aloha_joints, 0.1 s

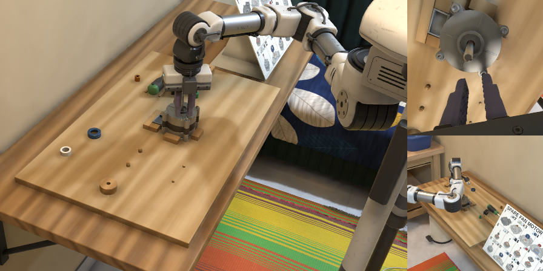R joints 46 91 -81 121 -85 97 -65, 640 102 116, 0 0 -100, -64 -77 0, 20. Torso joints 621. Base. Camera -33 1008 898, 44 -66 -60, -79 -61 9
[0.802, 1.582, -1.417, 2.110, -1.483, 1.696, -1.130, 0.18, 0.621, 0.000, 0.000, 0.000]

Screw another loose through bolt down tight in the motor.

[0.825, 1.568, -1.409, 2.129, -1.488, 1.708, -1.599, 0.18, 0.621, 0.000, 0.000, 0.000]
